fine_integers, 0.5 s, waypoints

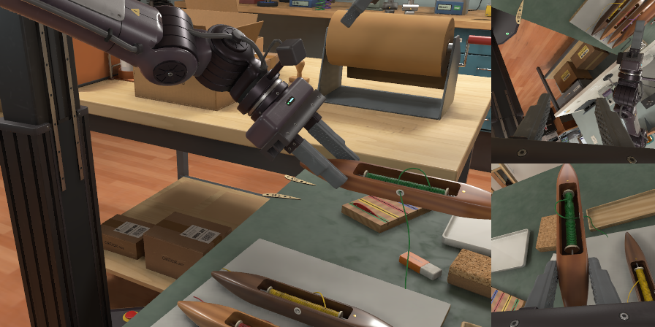R 558 -192 983, 78 4 -62, -15 -95 -26, 34. L 498 134 1140, -37 -69 -63, 47 -72 51, 50. Camera 669 -804 1245, -34 86 -39, 93 37 1
55765,-19205,98339,-26600,3730,-12755,3392,49786,13406,114030,23127,4179,-6969,5000

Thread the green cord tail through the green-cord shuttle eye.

53764,-19537,91535,-27738,3071,-13146,2411,49775,13417,114035,23149,4185,-6985,5000
